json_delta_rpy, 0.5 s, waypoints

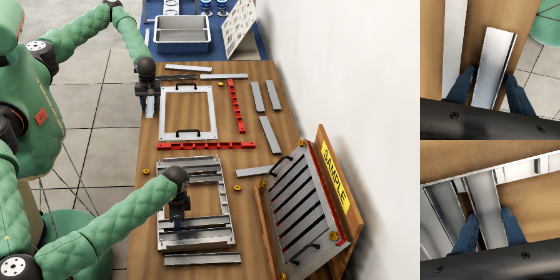R 657 -356 18, 0 0 -100, -11 99 0, 35. L 493 298 15, 0 0 -100, -100 -7 0, 48. Base. Camera 746 -1233 1154, 1 75 -66, 100 0 2

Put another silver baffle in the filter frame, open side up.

{"right": {"position": {"x": 1.0, "y": -0.5, "z": -0.6}, "rotation": {"roll": 0.0, "pitch": -0.1, "yaw": 0.0}, "grip": 0.25}, "left": {"position": {"x": -0.1, "y": -0.3, "z": -0.2}, "grip": 0.23}}
